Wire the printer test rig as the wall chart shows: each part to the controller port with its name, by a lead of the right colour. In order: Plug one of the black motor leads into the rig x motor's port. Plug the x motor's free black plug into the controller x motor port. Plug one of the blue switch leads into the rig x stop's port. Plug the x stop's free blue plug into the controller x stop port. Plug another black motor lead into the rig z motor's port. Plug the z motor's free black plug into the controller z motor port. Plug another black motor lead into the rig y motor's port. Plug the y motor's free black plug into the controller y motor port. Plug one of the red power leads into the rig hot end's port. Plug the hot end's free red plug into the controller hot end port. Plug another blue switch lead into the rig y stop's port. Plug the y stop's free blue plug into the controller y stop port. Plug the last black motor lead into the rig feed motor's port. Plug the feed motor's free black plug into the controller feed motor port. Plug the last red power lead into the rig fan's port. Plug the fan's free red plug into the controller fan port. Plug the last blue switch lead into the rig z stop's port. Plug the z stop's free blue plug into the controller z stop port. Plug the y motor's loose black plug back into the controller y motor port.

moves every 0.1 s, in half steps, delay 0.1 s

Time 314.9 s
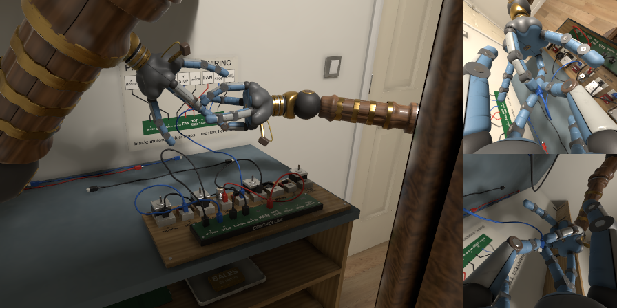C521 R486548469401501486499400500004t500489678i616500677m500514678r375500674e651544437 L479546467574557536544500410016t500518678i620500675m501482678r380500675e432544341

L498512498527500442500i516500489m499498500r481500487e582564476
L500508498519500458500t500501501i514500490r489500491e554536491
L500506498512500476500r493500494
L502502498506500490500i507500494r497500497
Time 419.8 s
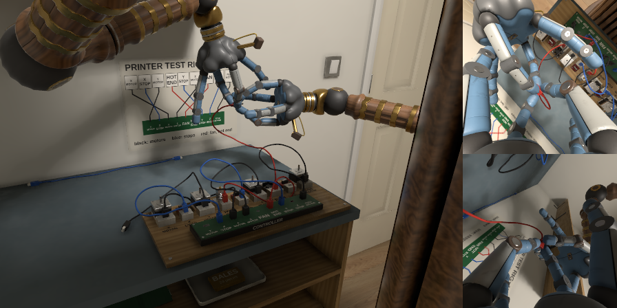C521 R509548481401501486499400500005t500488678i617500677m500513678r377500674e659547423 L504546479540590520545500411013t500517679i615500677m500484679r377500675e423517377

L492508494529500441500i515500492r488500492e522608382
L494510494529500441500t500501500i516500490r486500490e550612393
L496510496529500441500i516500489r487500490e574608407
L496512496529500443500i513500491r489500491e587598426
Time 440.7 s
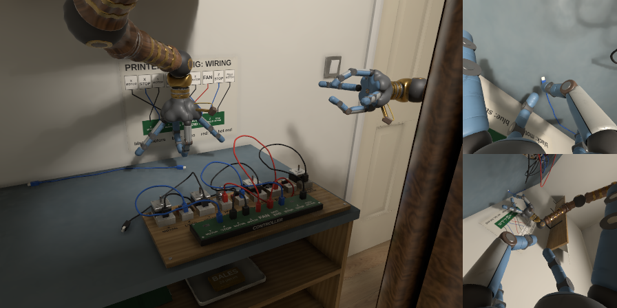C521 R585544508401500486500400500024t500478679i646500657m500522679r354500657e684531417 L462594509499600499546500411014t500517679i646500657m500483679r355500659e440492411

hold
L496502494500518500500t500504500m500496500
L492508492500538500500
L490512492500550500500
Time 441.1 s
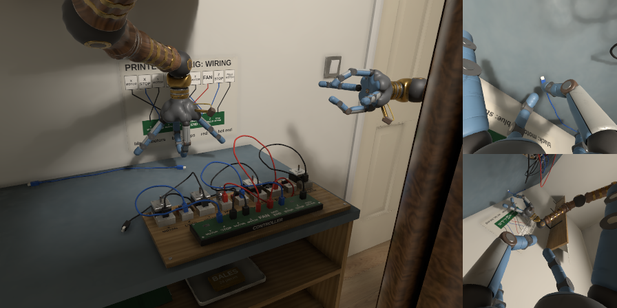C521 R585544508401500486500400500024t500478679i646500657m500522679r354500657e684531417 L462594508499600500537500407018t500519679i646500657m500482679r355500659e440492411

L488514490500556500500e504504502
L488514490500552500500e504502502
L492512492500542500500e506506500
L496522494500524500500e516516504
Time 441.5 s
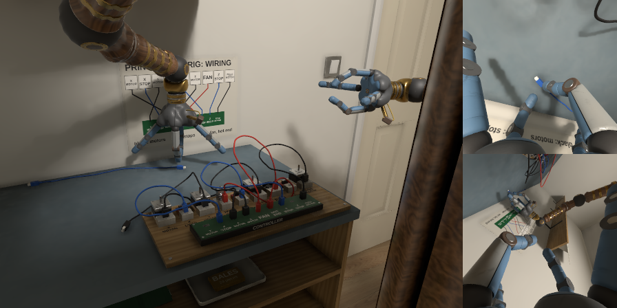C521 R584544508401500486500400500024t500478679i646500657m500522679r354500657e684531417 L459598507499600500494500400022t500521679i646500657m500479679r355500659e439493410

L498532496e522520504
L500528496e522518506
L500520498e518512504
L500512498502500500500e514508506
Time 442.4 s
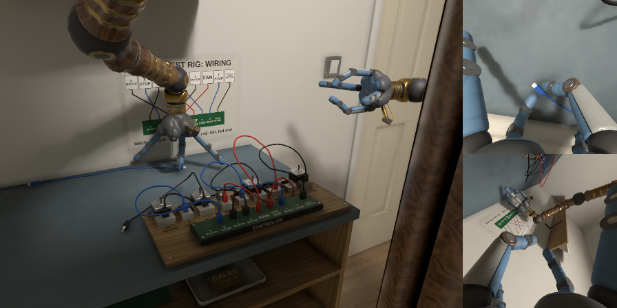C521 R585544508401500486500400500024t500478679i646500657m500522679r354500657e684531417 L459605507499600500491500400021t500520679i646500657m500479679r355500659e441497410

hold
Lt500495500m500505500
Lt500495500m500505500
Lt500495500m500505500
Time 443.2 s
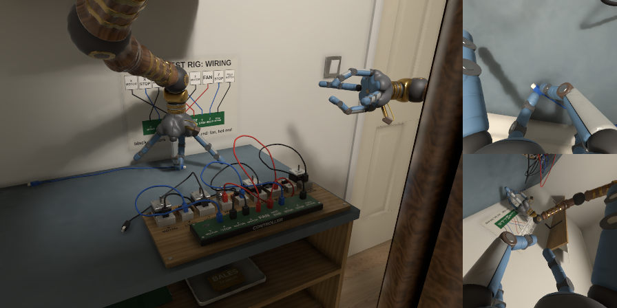C521 R585544508401500486500400500024t500478679i646500657m500522679r354500657e684531418 L459605507499600500491500400007t500513680i646500657m500486680r356500659e441497410

L500500498i492500507r509500507
L500500498i492500506r510500507
Li492500506r507500505
Li492500506
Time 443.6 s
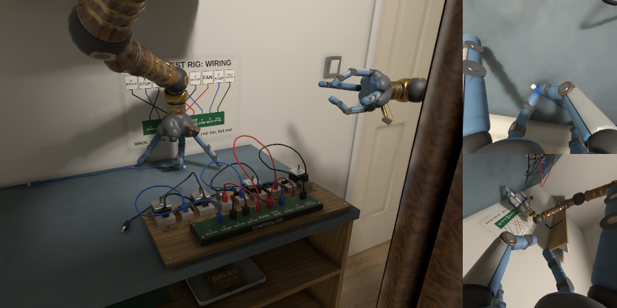C521 R584544508401500486500400500024t500478679i646500657m500522679r354500657e684531418 L459605507499600500491500400006t500512678i636500666m500487678r371500671e442497410

Li492500505r499500499
Li492500505
L500494496t500486492i496500502m499521487
L502484494502498500500t500483490i495500503m499524484
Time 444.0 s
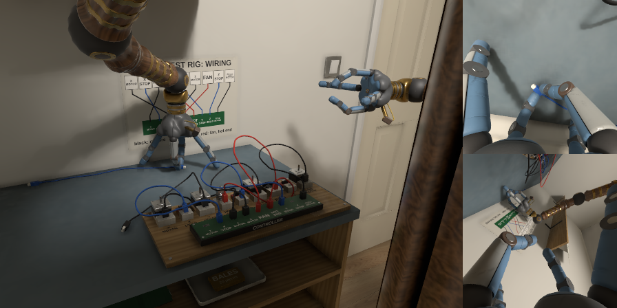C521 R585544508401500486500400500024t500478679i646500657m500522679r354500657e684531418 L459605507499600500491500400006t500512678i627500672m500487678r375500674e442497410

L510464484504490500500i494500503m500525484
L525444468508480502500r495500497
L535430459512472502500i496500502e443468467
L545424451514468502500i496500502e447464469
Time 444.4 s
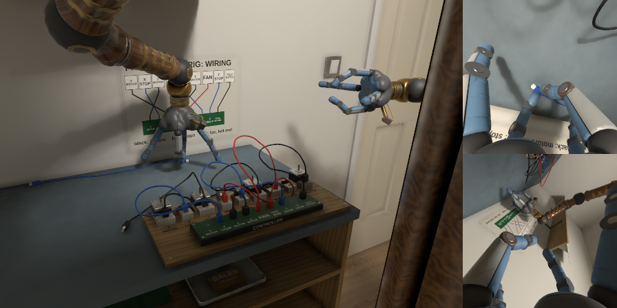C521 R584544508401500486500400500024t500478679i646500657m500522679r354500657e684531417 L464594502497600506505506400005t500512678i621500675m500487678r373500673e430491404

L553420449514466502500e455468469
L565416449514468500500e468468481
L575410453514472500500t500484489i498500501
L581410457512476502500
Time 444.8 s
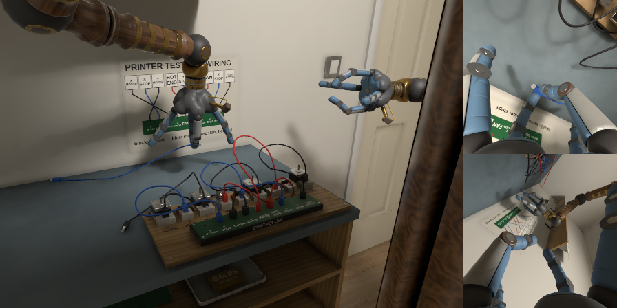C521 R585544508401500486500400500024t500478679i646500657m500522679r354500657e684531418 L478576491492598517528519406005t500512678i618500676m500487678r371500671e421484398

L585410462510478500500
L592414476504482498500e527472537
L598420492494488496500e547464557
L604426508486492494500e567468569
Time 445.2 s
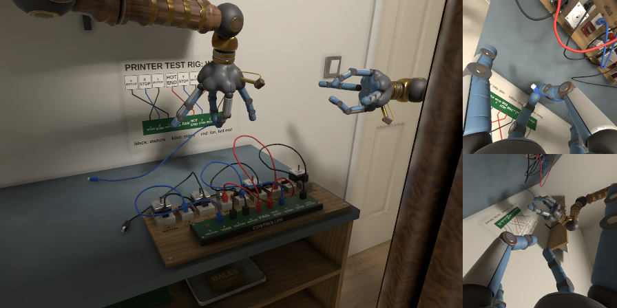C521 R584544508401500486500400500024t500478679i646500657m500522679r354500657e684531418 L498557486491598520541522411005t500512678i617500677m500487678r371500671e426477405

L608432520482496490500e579474571
L610434522480498490500
R498498494 L606434520480498490500
R480494484 L584444516484498492500
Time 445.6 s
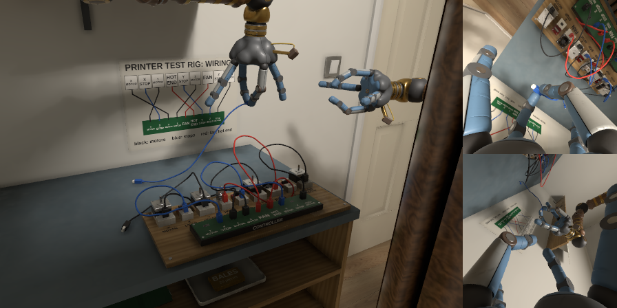C521 R585544508401500486500400500024t500478679i646500657m500522679r354500657e684531418 L519545490496600507544508411005t500512678i617500677m500487678r371500671e439473416

R456488473e494508494 L558462509490498494500e555484533
R427482461e490512492 L528480503
R407482452e486516494 L506492498500500498500
R395486460e478520506
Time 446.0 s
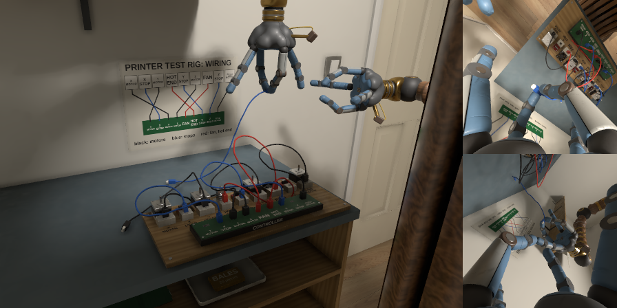C521 R573541502401500486500400500024t500478679i646500657m500522679r354500657e683533415 L530538492500600500545500411005t500512678i617500677m500487678r371500671e451469424

R392494472e470520519
R406498482e468516525
R426498487e472512523
R430498489e472510523
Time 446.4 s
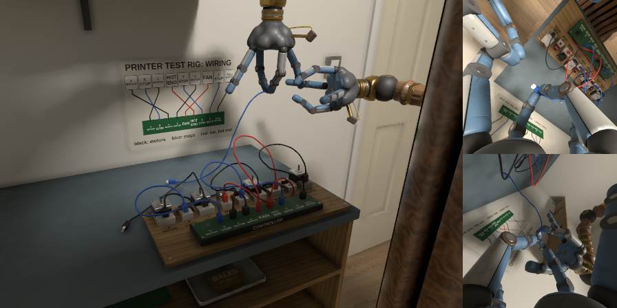C521 R549540496401500486500400500024t500478679i646500657m500522679r354500657e677538419 L530538493500600500545500411005t500512678i617500677m500487678r371500671e451469424

R422498487e469512527
R432498487e474510526
R454500491
R476498494
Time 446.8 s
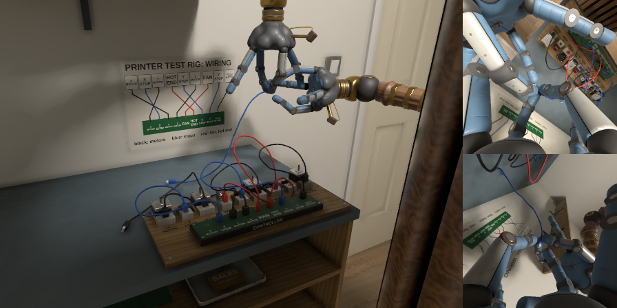C521 R536540495401500486500400500024t500478679i646500657m500522679r354500657e672539423 L530538492500600500545500411005t500512678i617500677m500487678r371500671e451470424

R490498496
hold
hold
R498498496
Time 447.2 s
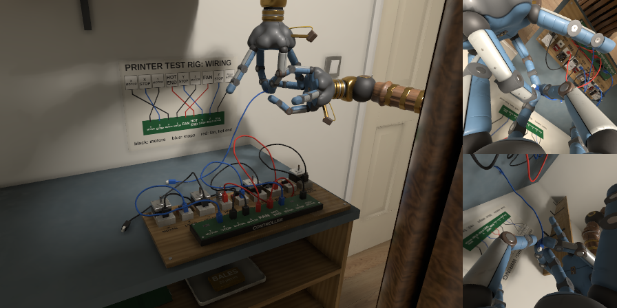C521 R534540494401500486500400500024t500478679i646500657m500522679r354500657e671540423 L530538492500600500545500411005t500512678i617500677m500487678r371500671e451469424

Lt500484490i499500500m499525483
hold
hold
Rt500502500m500499500
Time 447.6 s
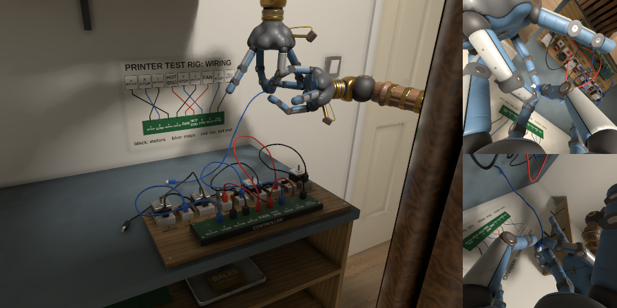C521 R534540494401500486500400500024t500478679i646500657m500522679r354500657e671540423 L530538492500600500545500411005t500512678i616500677m500487678r371500671e451469424

Rt500506500m500496500
hold
Rt500506500m500495500
Rt500506500m500495500
Rt500506500m500495500
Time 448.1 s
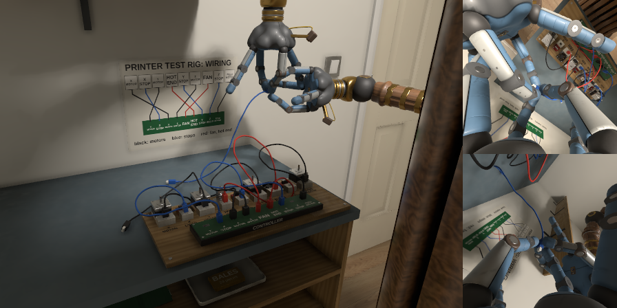C521 R534540494401500486500400500015t500484679i646500657m500518679r354500657e671540423 L530538492500600500545500411005t500512678i616500677m500487678r371500671e451469424

Rt500501499m500495500
Rm500494500
Rt500510495i498500502m500488493r502500502
Rt500520489i493500506m500477484r507500506
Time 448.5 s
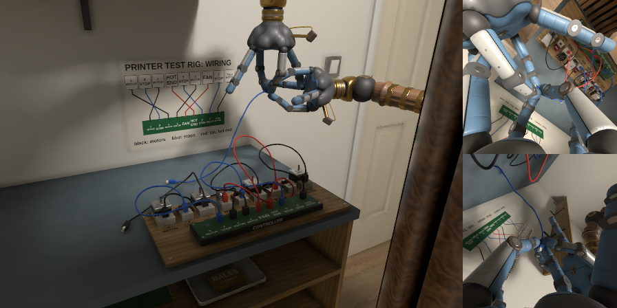C521 R534540494401500486500400500010t500486679i646500657m500515680r354500657e671540423 L530538492500600500545500411005t500512678i616500677m500487678r371500671e451469424

Rt500528482m500466473r508500506
Ri492500506m500465473r508500506
Rt500524484i492500506r508500506
Ri492500506r508500505
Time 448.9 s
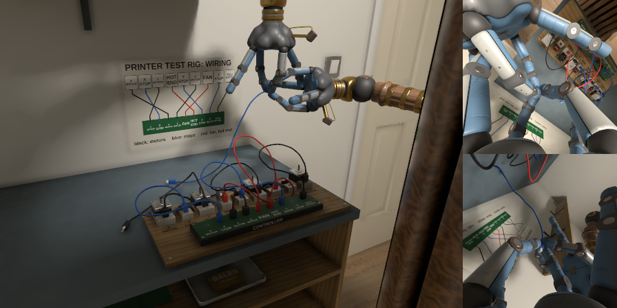C521 R534540494401500486500400500005t500490678i638500664m500515679r363500664e671540423 L530538492500600500545500411005t500512678i616500677m500487678r371500671e451469424

Ri492500505r508500505
Ri492500505r508500505 Lt500487492i499500500m500522486
Ri492500505m499464473r508500505 L498500496504500492500t500494497m500510495
Ri492500505r508500505 L496500496510500480500t500501500i501500500m500499500
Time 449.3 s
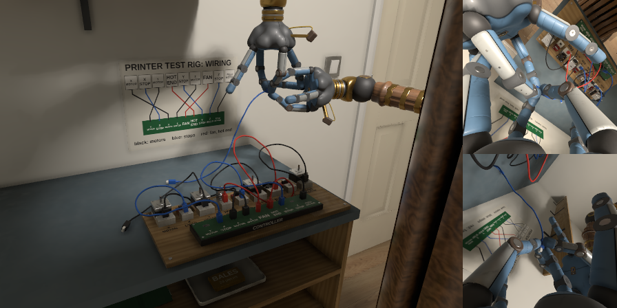C521 R534540494401500486500400500005t500490678i629500670m500515679r371500670e671540423 L530538492500600500545500411005t500512678i616500677m500487678r371500671e451469424

Ri492500504r509500504 L490504492519500460500t500501500i501500500
Rr508500504 L486506490527500444500t500502499m500499499e400596410
L484504490531500439500t500502499m500498499e406612392
Ri496500502 L488504492531500441500t500503500m500497500e424610389
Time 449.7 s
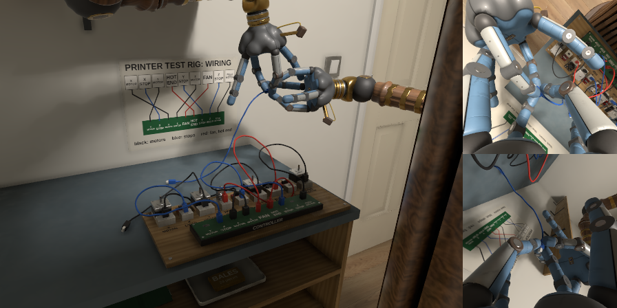C521 R534540494401500486500400500005t500490678i619500676m500515679r383500676e671540423 L530538492532593516545500411010t500514678i616500677m500485678r371500671e430488405

L492506492529500443500m500497500e450618387
L494508494527500442500t500502501i510500495r495500496e476632386
L494508494527500444500t500502500i517500490r493500495e498630390
L494510494529500447500t500502501i517500490r487500490e504604400
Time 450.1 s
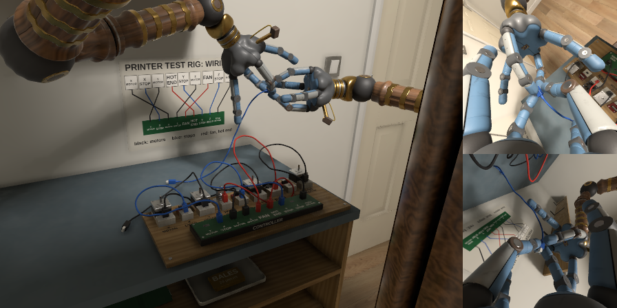C521 R534540494401500486500400500005t500490678i616500677m500515679r384500677e671540423 L529539492564570532545499411015t500517678i618500676m500482678r370500671e423507387

L494510494529500447500i516500489m500499501r487500490e508582412
L492510494527500444500i513500490e525584422
L492512496527500444500i511500492r495500496e555598431
L496514498527500444500r496500496e581604445
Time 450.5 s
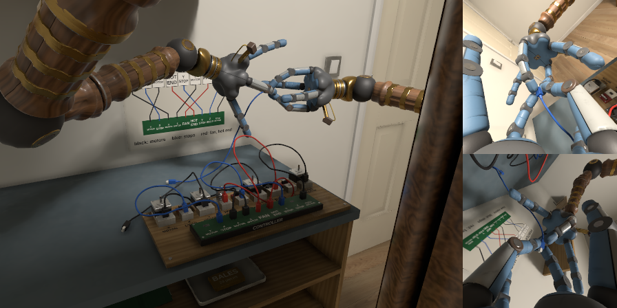C521 R534540494401500486500400500005t500490678i616500677m500515679r384500677e671540423 L529539491585532542545500411018t500519679i639500663m500481679r358500662e425527367

L500512498525498452500e591592462
Rt500523485m499464472 L500508498519498462500i501500499r496500496e584572478
L500504498510500476500r497500497
L500502496504500490500
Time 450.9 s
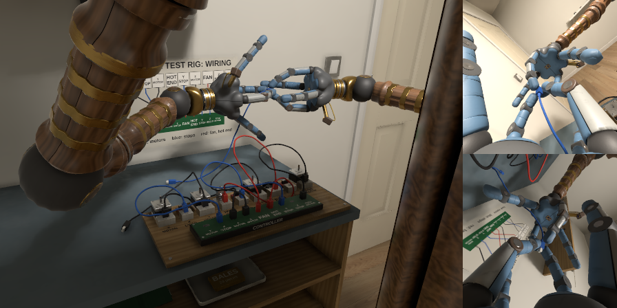C521 R534540494401500486500400500005t500490679i616500677m500514679r384500677e671540423 L528541492589491545545500411018t500519679i645500658m500481679r358500661e445548357

hold
Lr497500497
hold
Lt500495500m500506500r495500495
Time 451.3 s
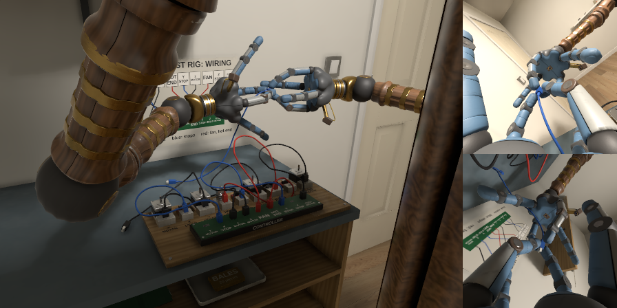C521 R534540494401500486500400500005t500489679i616500677m500514679r384500677e671540423 L528541492589489545545500411018t500519679i646500658m500481679r359500662e446549357

hold
Lt500494500m500506500
Lt500494500m500507499
Lt500498500m500503499
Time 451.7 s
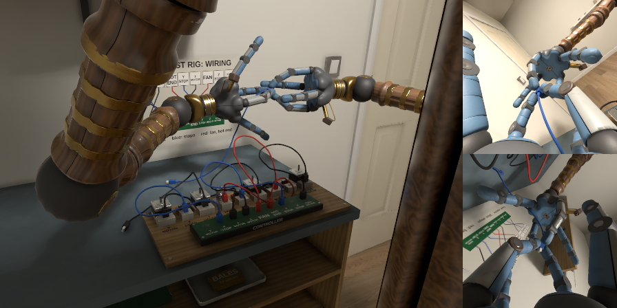C521 R534540494401500486500400500005t500489679i616500677m500514679r384500677e671540423 L528541492589489545545500411009t500514679i646500658m500485680r360500663e446549357

Lt500486492i497500503m500522487r496500497
Lt500473481i493500506m500539471r499500500
Lt500465473m500549457r504500503
Li492500506r508500507
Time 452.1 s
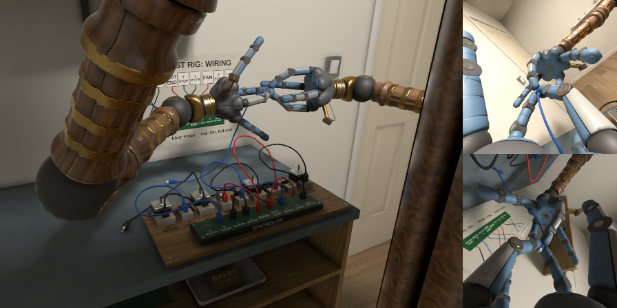C521 R534540494401500486500400500005t500489679i616500677m500514679r384500677e671540423 L528541491589489545545500411005t500511679i644500660m500487680r358500661e446549357

Li492500506r508500506
Li492500506r506500504
Li492500505r505500503
Li492500505r506500504
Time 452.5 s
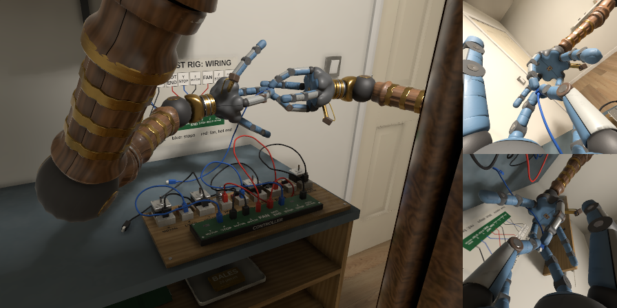C521 R534540494401500486500400500005t500489679i616500677m500514679r384500677e671540423 L529541492589489545545500411004t500511679i633500668m500487680r368500669e446549357

Rt500512493m500480488 Li492500505r506500504
Rt500501500m500499500 Li492500505r506500503
Rt500499500m500501500 Li493500504r503500501
Rt500499499m500501499
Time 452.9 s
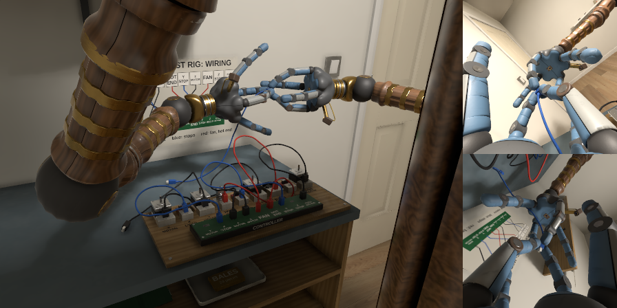C521 R534540494401500486500400500008t500488680i616500677m500515680r384500677e671540423 L528541492589489545545500411004t500511679i623500674m500487680r376500674e446549357

Rt500498499m500501499 Lr504500502
Rt500498499m500502499 Li498500500r506500503
Rt500491500i513500493m500507500r488500494
Ri517500491r481500489 Li498500501r504500502
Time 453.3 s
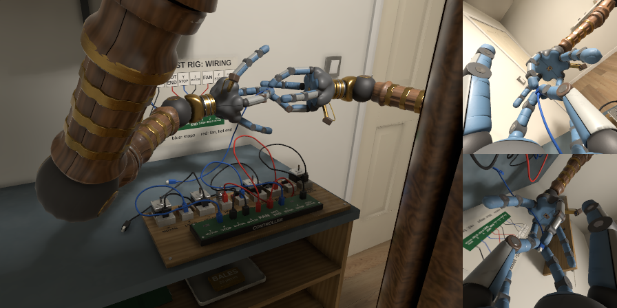C521 R534540494401500486500400500012t500485679i616500677m500517679r384500677e671540423 L529541492589489545545500411004t500511679i619500676m500487680r380500676e446549357

Rt500494500i521500487m500504500r480500488 Li497500501r503500501
Ri516500489r484500489
R506498498i513500490m500499500r488500491
R514498498i509500493r492500493
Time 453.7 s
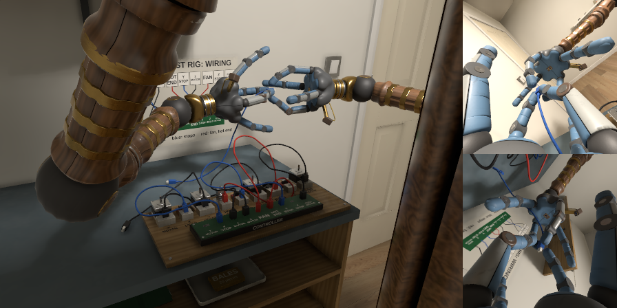C521 R534540494401500486500400500025t500478679i639500664m500522679r361500664e671540423 L528541491589489545545500411004t500511679i615500677m500487680r384500677e446549357

R538498503r495500496e514492492
R568498505i502500498r497500497e526488484
R598498510e532486477 L502502494504504506500
R620500514i502500498e536482475 L504506488508512516500
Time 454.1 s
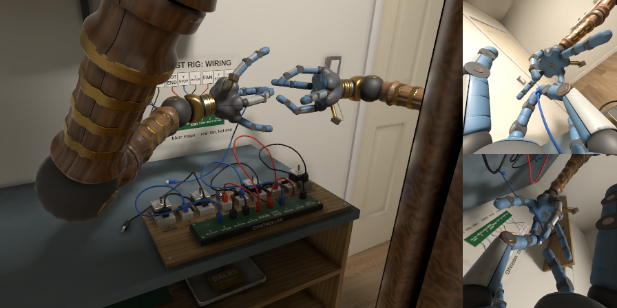C521 R543540495401500487500400500024t500478679i645500659m500522679r355500658e675539420 L528541492589489545545500411004t500511679i615500677m500487680r384500677e446549357

R628502524e534478485 L508512480511524532500
R625510536e526476500 L515522470515538550500
R607512540e516478512 L519526466519546562500
R579510533e508482518 L521528464521548566500
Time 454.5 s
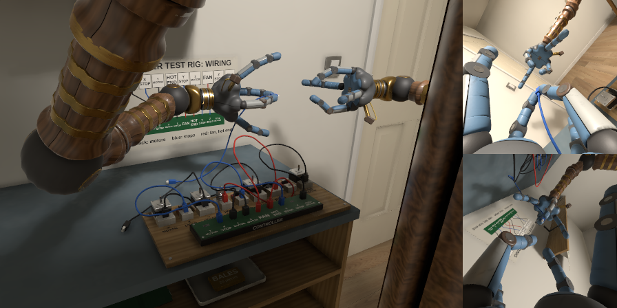C521 R574542503401500487500400500024t500478679i644500659m500522679r354500657e683533415 L532546486596513524522519404004t500511679i615500677m500487680r384500677e433533371

R546506519e504488518 L523526460521550566500
R518502504 L525526458521550566500
L527526460521548566500
L529526461521548566500
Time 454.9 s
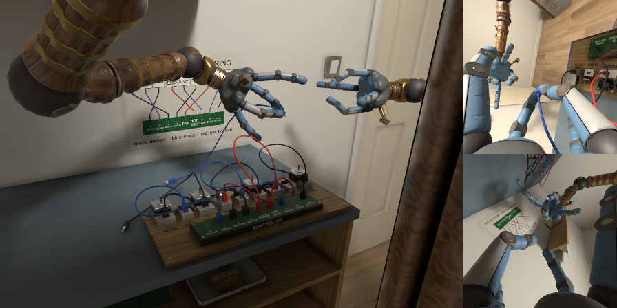C521 R582544507401500486500400500024t500478679i644500659m500522679r354500657e684532417 L537554477582558496472534410004t500511678i615500677m500487680r384500677e427508391

L529528459521548566500e534380603
L529528459521548566500e554382603
L529530459521548564500e574396597
L527536458521546562500
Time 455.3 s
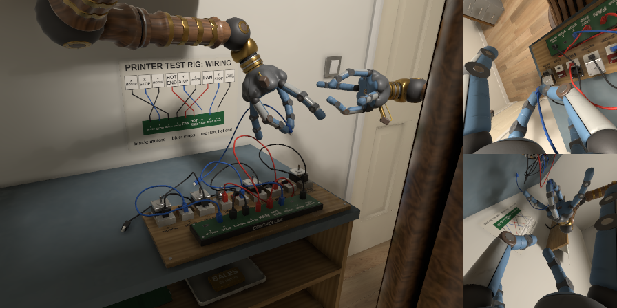C521 R582544507401500486500400500024t500478679i644500659m500522679r354500657e684532417 L542562468540591486428521434004t500511678i615500677m500487680r384500677e438483413

L521548466517536550500
L514568478509522532500
L506580486504510516500e550524521
L500578492e528532507
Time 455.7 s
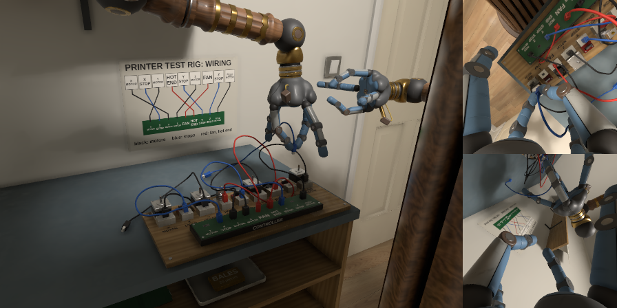C521 R583544507401500486500400500024t500478679i644500659m500522679r354500657e684532417 L545573463507599490412502453004t500511678i615500677m500487680r384500677e450478422

L498562496
L500542496
L500522496502500500500
hold
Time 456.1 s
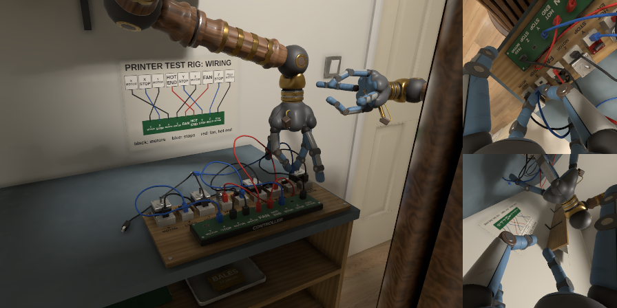C521 R582544507401500486500400500024t500478679i644500659m500522679r354500657e684532417 L545588463505599490411500455004t500511678i615500677m500487680r384500677e454485422

hold
hold
hold
hold
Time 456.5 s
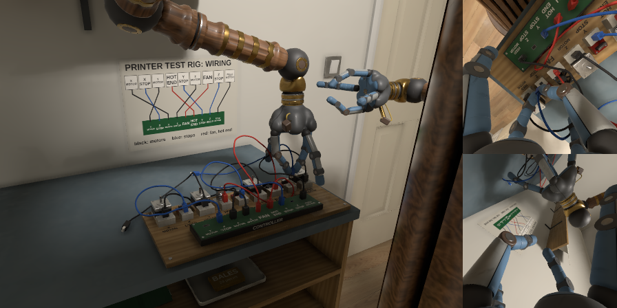C521 R582544507401500486500400500024t500478679i644500659m500522679r354500657e684532417 L545589462505599491411500455004t500511678i615500677m500487680r384500677e454485422

L498510500
L498522502
L498524500
L500518498
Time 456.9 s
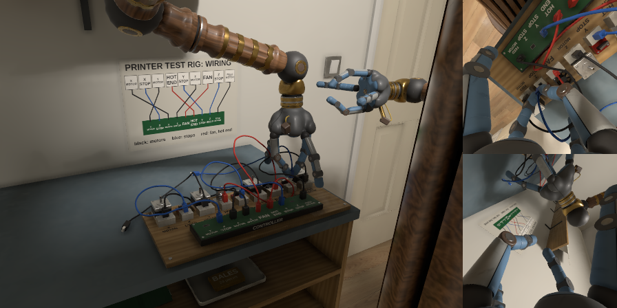C521 R582544507401500486500400500024t500478679i644500659m500522679r354500657e684532417 L545592463505599490411500454004t500511678i615500677m500487680r384500677e455488422

L500514498
L498510498
L498508496e506502502
L498508496e506502502
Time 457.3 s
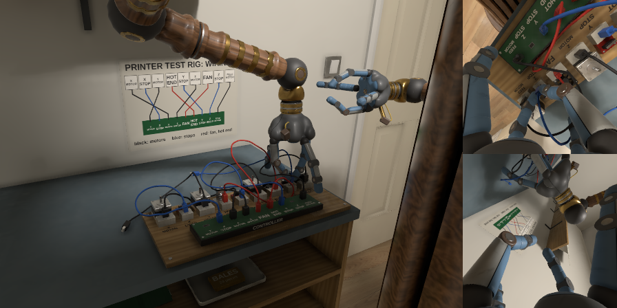C521 R582544507401500486500400500024t500478679i644500659m500522679r354500657e684532417 L545595463505599490411500454004t500511678i615500677m500487680r384500677e456489422

Le506504502
hold
hold
hold
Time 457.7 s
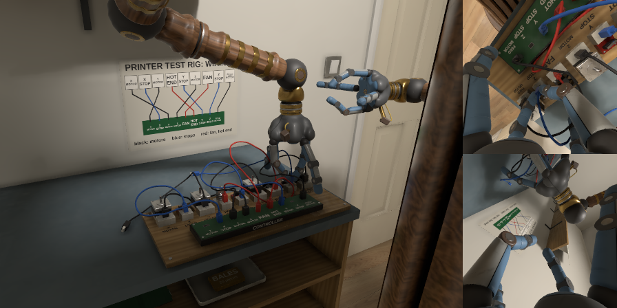C521 R582544507401500486500400500024t500478679i644500659m500522679r354500657e684532417 L545595463505599491411500454004t500510678i615500677m500487680r384500677e456489422

L498510496
L498512496
L500514496
L500516496
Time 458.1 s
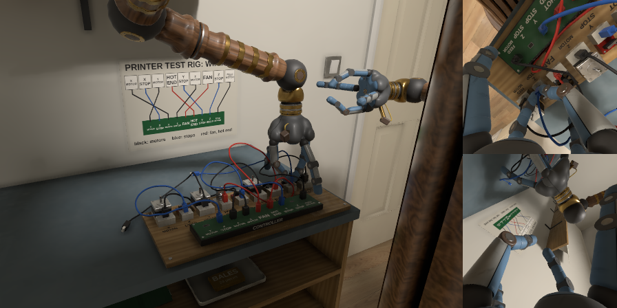C521 R582544506401500486500400500024t500478679i644500659m500522679r354500657e684532417 L545596463505599491411500454004t500510678i615500677m500487680r384500677e456489422

hold
hold
hold
hold
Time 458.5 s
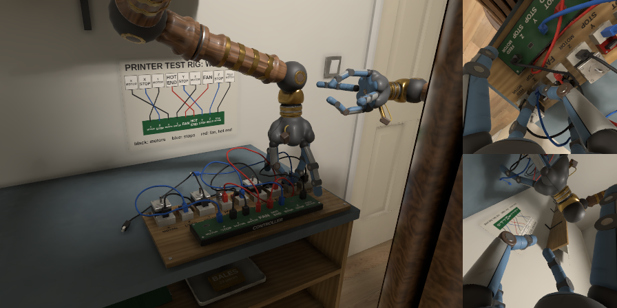C521 R582544507401500486500400500024t500478679i644500659m500522679r354500657e684532417 L545597463505599491411500455004t500510678i615500677m501487680r384500677e456490422

Lt500496494i495500501m500515490r503500500
Lt500512500m500492501r507500502
Lt500512499i495500501r507500502
Lt500512499i494500501m500491501r508500502
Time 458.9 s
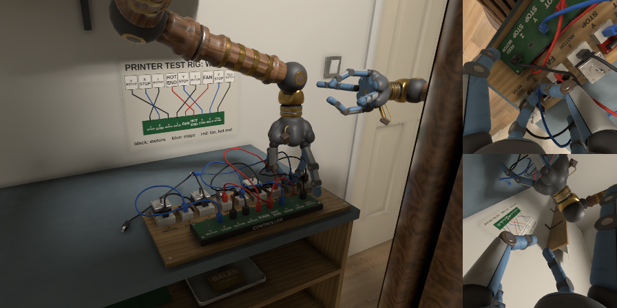C521 R582544507401500486500400500024t500478679i644500659m500522679r354500657e684532417 L545597463505599491411500455011t500516677i611500678m501486678r389500678e456490422

Lt500507500i494500501m500491501r507500501
Lt500500501i494500501m500491500r507500501
Lt500497502i496500500m499490502r507500501
Lm499490503r507500500
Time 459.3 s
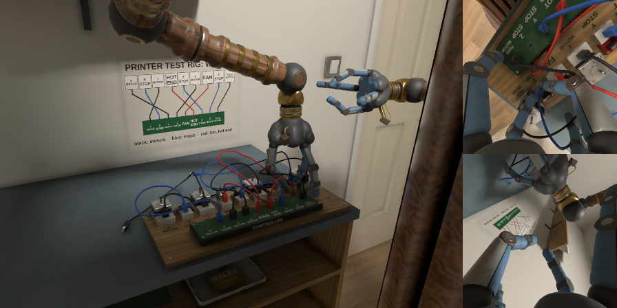C521 R582544506401500486500400500024t500478679i644500659m500522679r354500657e684532417 L545598463505599491411500454025t500522677i603500679m501478678r398500680e456490421

Lt500498501m499494504r507500500
Lm498501502r506500500
Lm498507500r507500500
Lm498509500r507500500
